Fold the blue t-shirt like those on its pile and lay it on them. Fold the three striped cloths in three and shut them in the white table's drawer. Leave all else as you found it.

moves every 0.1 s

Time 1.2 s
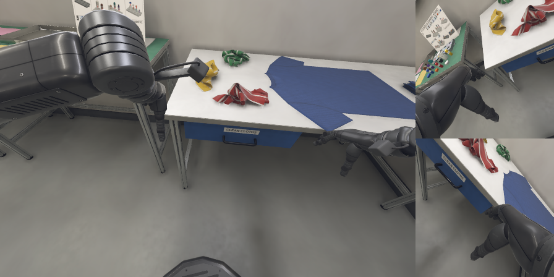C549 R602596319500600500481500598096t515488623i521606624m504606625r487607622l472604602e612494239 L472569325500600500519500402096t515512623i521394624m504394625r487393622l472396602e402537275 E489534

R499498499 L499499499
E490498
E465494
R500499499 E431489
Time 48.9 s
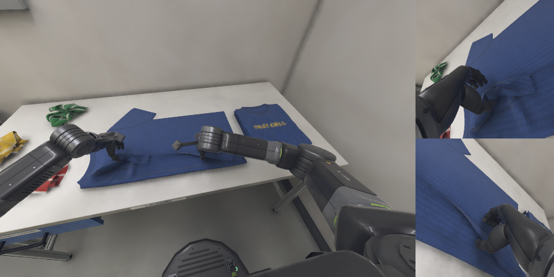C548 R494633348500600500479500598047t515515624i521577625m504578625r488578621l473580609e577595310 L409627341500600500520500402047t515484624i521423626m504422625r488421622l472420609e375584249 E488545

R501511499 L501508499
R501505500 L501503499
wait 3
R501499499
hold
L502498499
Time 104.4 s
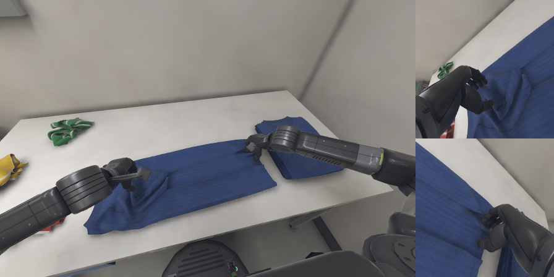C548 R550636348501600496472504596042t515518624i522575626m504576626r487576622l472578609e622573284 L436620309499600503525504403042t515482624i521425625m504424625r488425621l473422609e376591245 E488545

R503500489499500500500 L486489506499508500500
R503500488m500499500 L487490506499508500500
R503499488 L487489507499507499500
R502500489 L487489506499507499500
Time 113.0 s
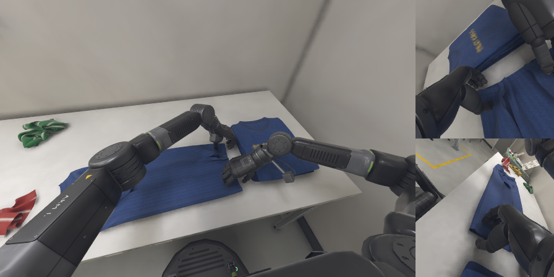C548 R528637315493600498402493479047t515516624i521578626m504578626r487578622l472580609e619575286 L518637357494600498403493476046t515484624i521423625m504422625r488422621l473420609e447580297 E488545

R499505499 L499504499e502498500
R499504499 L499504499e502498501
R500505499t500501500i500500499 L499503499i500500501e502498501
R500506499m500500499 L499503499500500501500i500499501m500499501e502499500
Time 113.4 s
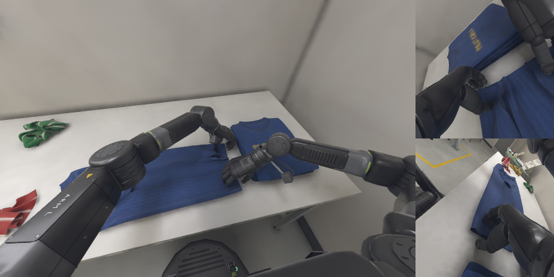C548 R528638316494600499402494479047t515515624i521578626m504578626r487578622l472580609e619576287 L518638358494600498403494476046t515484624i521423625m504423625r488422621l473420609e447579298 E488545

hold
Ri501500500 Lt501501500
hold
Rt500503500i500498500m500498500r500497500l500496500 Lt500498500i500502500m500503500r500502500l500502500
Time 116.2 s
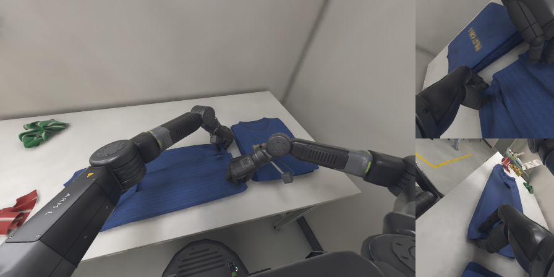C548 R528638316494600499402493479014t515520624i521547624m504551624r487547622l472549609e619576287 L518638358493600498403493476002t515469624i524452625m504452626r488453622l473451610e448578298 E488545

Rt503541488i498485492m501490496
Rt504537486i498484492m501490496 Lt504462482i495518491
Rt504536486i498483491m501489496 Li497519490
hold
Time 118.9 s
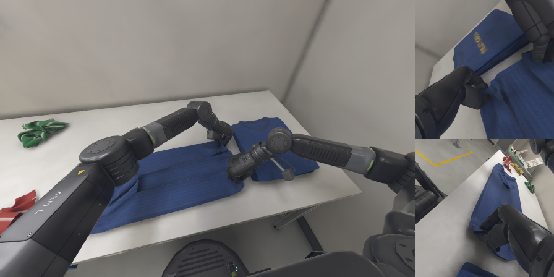C548 R528633315497600499402497479002t515530624i521547624m505547625r487547622l472549609e618574287 L517632359497600499403497475001t515467624i521451625m504451626r488453622l473451610e443575298 E488545

R494491500500500499500 L492492506501500499500e498494501
R494492499500500499500 L492492506501500499500
R494492499501500499500 L492492505500499498500
R494492499501500499500 L492492505
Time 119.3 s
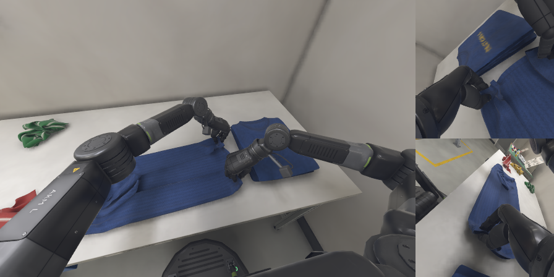C548 R525630315499600500402499479002t515530624i521547624m505547625r487547622l472549609e617574289 L514630362499600500403499474001t515467624i521451625m504451626r488453622l473451610e441574299 E488545

R495494499500500499500 L493494504
R496495499500500499500 L496495503
hold
L499498500
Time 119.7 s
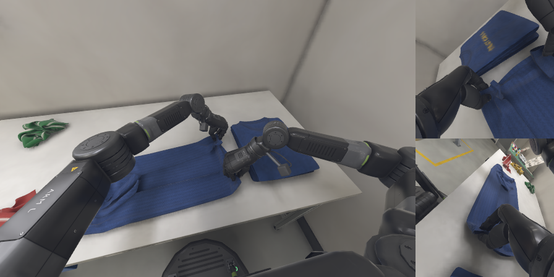C548 R524628315500600500402500479002t515530624i521547624m505547625r487547622l472549609e616574290 L512628364500600499403500474001t515467624i521451625m504451626r488453622l473451610e441573299 E488545

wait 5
R499499498
hold
hold
hold
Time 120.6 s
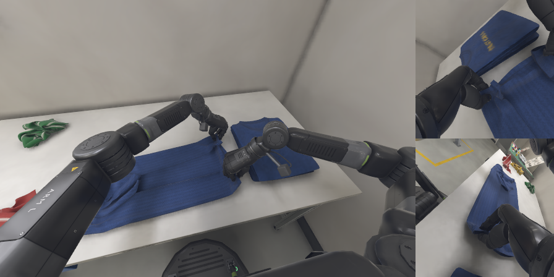C548 R524628315500600500402500479002t515530624i521547624m505547625r487547622l472549609e616574290 L512628364500600499403500474001t515467624i521451625m504451626r488453622l473451610e441573299 E488545

R497494498 L496493498
R494488497 L493487498
R491481495 L490480498e487488501
R488476494 L488476497e484484501
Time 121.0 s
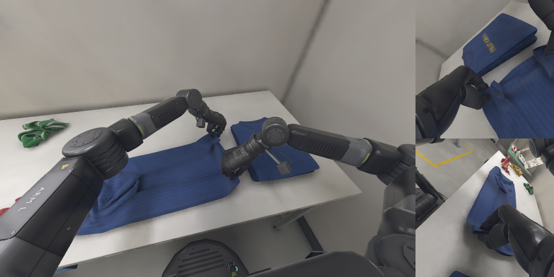C548 R521622314500600500402500479002t515530624i521547624m505547625r487547622l472549609e615574292 L509622363500600500403500474001t515467624i521451625m504451626r488453622l473451610e438570299 E488545

R487474494 L486474498
R487474494 L487474498500500500500
R487474495 L487474498
R487474495 L486474496
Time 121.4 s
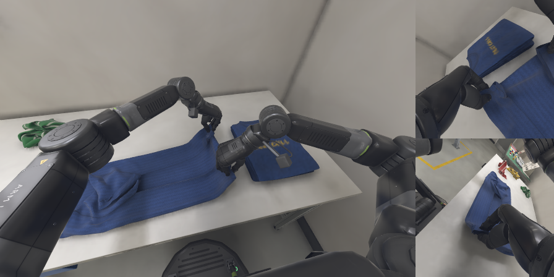C548 R517613312500600500402500479002t515530624i521547624m505547625r487547622l472549609e612572296 L504613363500600500403500474001t515467624i521451625m504451626r488453622l473451610e431565299 E488545

R486475494 L485475496
R484475494 L483475495
R483476494e486492515 L483476494
R483476494e486491515 L483475494
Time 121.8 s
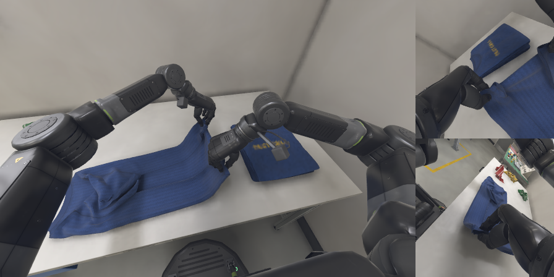C548 R511603310500600500402500479002t515530624i521547624m505547625r487547622l472549609e607569302 L498603361500600500403500474001t515467624i521451625m504451626r488453622l473451610e424560299 E488545

R484477494e485491515 L484476495
R484476494 L484476495
R484476494 L484476494e487487496
R483476495 L483475494e486486495
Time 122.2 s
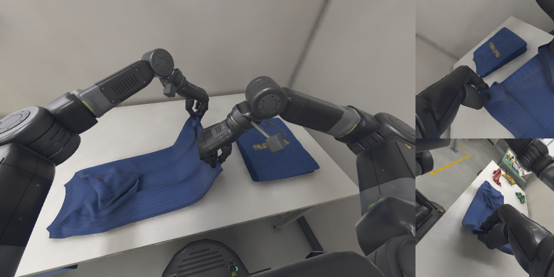C548 R503592308500600500402500479002t515530624i521547624m505547625r487547622l472549609e601565308 L490591359500600500403500474001t515467624i521451625m504451626r488453622l473451610e418555297 E488545

R481477494 L482477494e487489495
R481479493 L481479494e486490494
R480478493 L480478494e486491493
R480479494 L480479493e487492494
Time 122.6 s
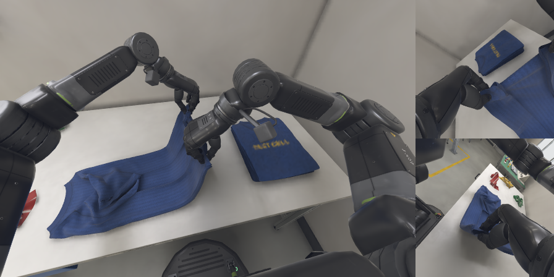C548 R495583306500600500402500479002t515530624i521547624m505547625r487547622l472549609e592561314 L482583357500600500403500474001t515467624i521451625m504451626r488453622l473451610e412551295 E488545

R480479494 L480479493e487493493
R481481493 L481480494e488492493
R484483494 L484482495
R489488496 L489488496500500500500
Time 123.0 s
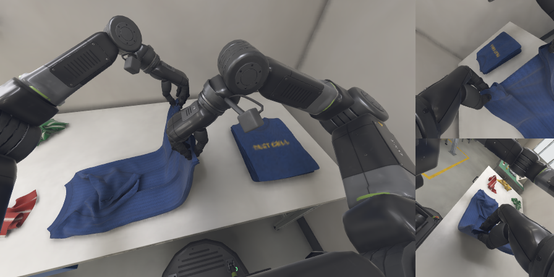C548 R488576304500600500402500479002t515530624i521547624m505547625r487547622l472549609e583556319 L475575355500600500403500474001t515467624i521451625m504451626r488453622l473451610e407547292 E488545

R495493497 L495493497
hold
hold
hold
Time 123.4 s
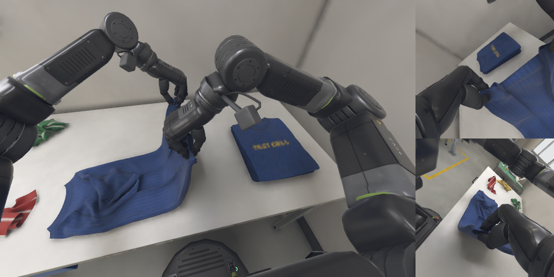C548 R487575304500600500402500479002t515530624i521547624m505547625r487547622l472549609e582555320 L474574355500600500403500474001t515467624i521451625m504451626r488453622l473451610e406547292 E488545

R500499499
hold
B500503500
B499511500
B499523500
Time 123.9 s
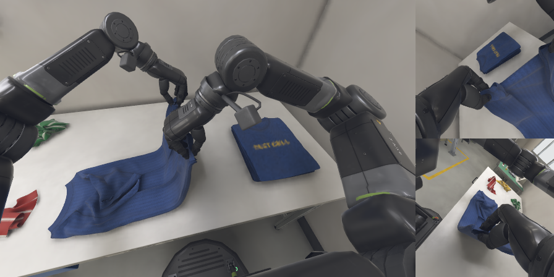C548 R487575303499600500402499479002t515530624i521547624m505547625r487547622l472549609e580555319 L474574354500600500403500474001t515467624i521451625m504451626r488453622l473451610e405547291 E488545

B499535500
B498545500
R495499498500500499500 B497553501
B497559501
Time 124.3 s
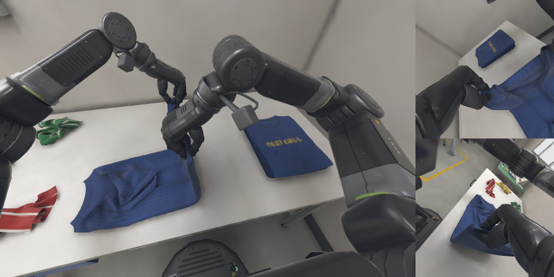C548 R486575303500600500402500479002t515530624i521547624m505547625r487547622l472549609e580555320 L473574354500600500403500474001t515467624i521451625m504451626r488453622l473451610e405547291 E488545

R501499499 B497562500
B497561500
B497558500
B497553501
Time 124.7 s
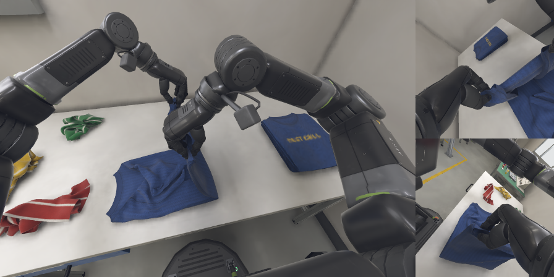C548 R487575304500600500402500479002t515530624i521547625m505547625r487547622l472549609e582555320 L475574355500600500403500474001t515467624i521451625m504451626r488453622l473451610e407547292 E488545

R502499499 B498545500
B498536500
B499526500
B499513500
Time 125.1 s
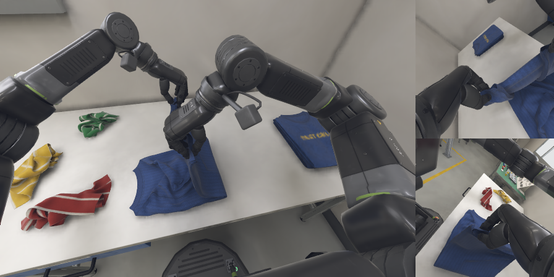C548 R488575304501600500402501479002t515530624i521547625m505547625r487547622l472549609e583555320 L475574355500600500403500474001t515467624i521451625m504451626r488453622l473451610e408547292 E488545

hold
hold
hold
hold
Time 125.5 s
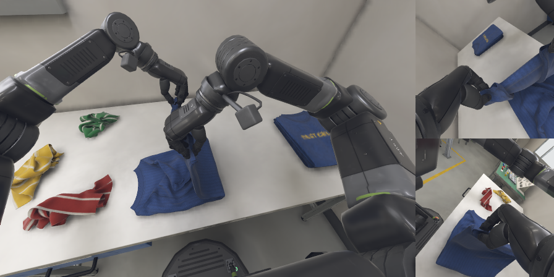C548 R487575304500600500402500479002t515530624i521547625m505547625r487547622l472549609e581555319 L475574355500600500403500474001t515467624i521451625m504451626r488453622l473451610e406547292 E488545

hold
hold
hold
hold
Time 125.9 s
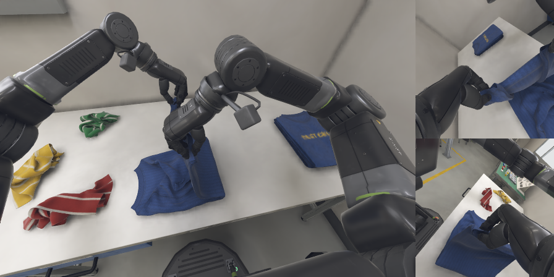C548 R487575304500600500402500479002t515530624i521547625m505547625r487547622l472549609e582555320 L474574355500600500403500474001t515467624i521451625m504451626r488453622l473451610e407547292 E488545

hold
hold
hold
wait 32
R496503498 L496503497
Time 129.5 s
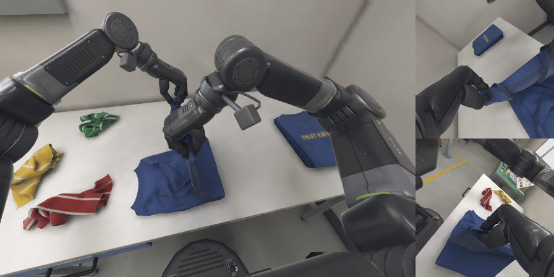C548 R487575304500600500402500479002t515530624i521547625m505547625r487547622l472549609e581555320 L474574355500600500403500474001t515467624i521451625m504451626r488453622l473451610e406547292 E488545

R491508496500500499500 L491508496500500499500
R485514494501500498500 L485514495501500498500
R481517493501500497500 L482517494501500497500
R480519493 L480519493501500497500
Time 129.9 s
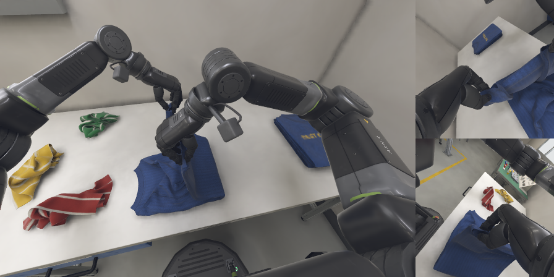C548 R482580302503600500402503479002t515530624i521547625m505547625r487547622l472549609e575556322 L469580353502600501403503474001t515467624i521451625m504451626r488453622l473451610e400552288 E488545

R481519493501500498500 L481520492
R481520493501500498500 L481520493500500498500
R481520493501500498500 L481519493500500497500
R481519493501501498500 L481519493501500497500
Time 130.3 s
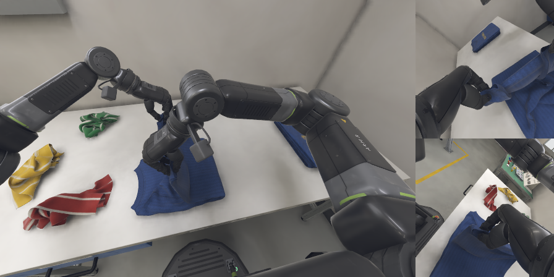C548 R474589299506600501402506479002t515530624i521547624m505547625r487547622l472549609e567560323 L461589350506600501404506474001t515467624i521451625m504451626r488453622l473451610e393559283 E488545

R481518493501500497500 L482519493501500498500e485511486
R483519493501500497500 L483520493501500498500
R485520494501500497500 L484519494501500497500
R486519494501500497500 L486519494501500497500
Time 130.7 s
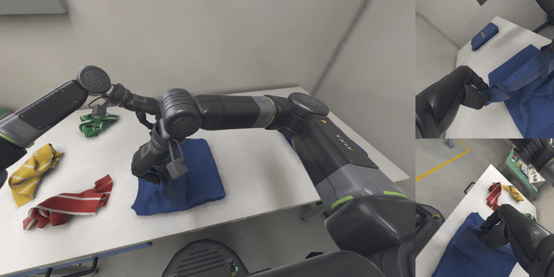C548 R466598297511599502403511479002t515530624i521547625m505547625r487547622l472549609e558562324 L454598348510599503404511474001t515467624i521451625m504451626r488453622l473451610e388564277 E488545

R486518494501500497500 L486519495501500497500
R486519494501500497500 L486519495501500497500
R486519494501500497500 L486519494501500496500
R486518494501500497500 L486518494501500496500
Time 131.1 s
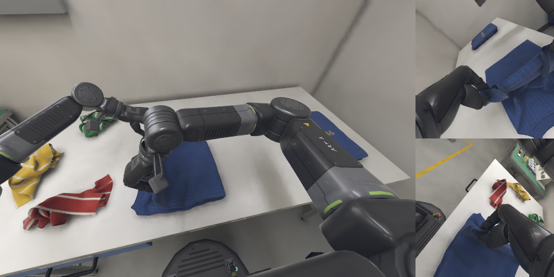C548 R460606295516599503404516479002t515530624i521547625m505547625r487547622l472549609e549565324 L447606346515599504405516474001t515467624i521451625m504451626r488453622l473451610e384570271 E488545

R487518494501500497500e482502498 L486518494501500497500
R487518495501500497500e482503497 L487518495501500497500
R488517496501500497500 L488518495501500497500
R489517495501500496500 L489516496501500496500
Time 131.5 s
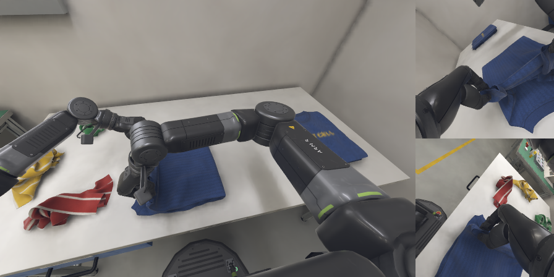C548 R454615293521598504405521479002t515530624i521547625m505547625r487547622l472549609e541567322 L442615344520598506406521475001t515467624i521451625m504450626r488453622l473451610e381575266 E488545

R490516495501500496500 L490515496501500496500
R491514496501500496500 L491514496501500495500
R492513497501500495500 L491514496501500495500
R492514496502500495500 L491514496501500496500e498508493
